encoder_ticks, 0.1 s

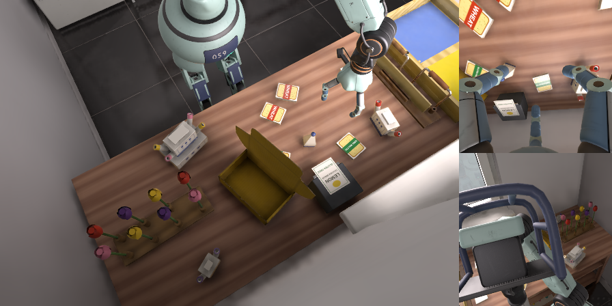R joints -23 34 94 -10 44 -22, 495 199 168, 6 -4 -100, 63 78 0, 98, tips 0 -57 147, 50 29 146, -49 29 147. Torso joints 278. Base. Camera 758 -336 1007, -32 15 -93, 50 86 -3
1787,2430,3113,1939,2548,1803,98,0,-57,147,50,29,146,-49,29,147,278,0,0,2048

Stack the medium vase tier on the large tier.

1749,2499,3005,1931,2577,1752,98,0,-57,147,50,29,146,-49,29,147,278,0,0,2048
